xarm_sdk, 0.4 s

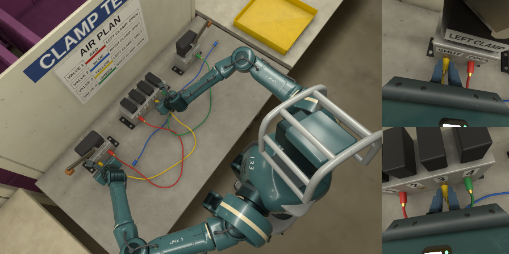R 614 -23 59, 63 0 -78, 0 -100 0, 14. L 613 357 58, 65 0 -76, 0 -100 0, 14. Base. Camera 145 322 1213, 22 -27 -94, -79 -62 -1
right.set_servo_cartesian([614.4, -22.6, 59.2, 179.9, -38.9, 0.1])
right.set_gripper_position(109)
left.set_servo_cartesian([613.4, 357.2, 58.2, -179.9, -40.3, 0.2])
left.set_gripper_position(109)
base.move(0.0, 0.0, 0.0)

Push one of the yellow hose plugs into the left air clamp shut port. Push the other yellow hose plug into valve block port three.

right.set_servo_cartesian([632.9, -22.9, 60.3, 180.0, -39.5, 0.0])
right.set_gripper_position(1)
left.set_servo_cartesian([631.7, 357.3, 59.0, -179.9, -40.8, 0.2])
left.set_gripper_position(1)
base.move(-0.3, -0.1, 0.0)
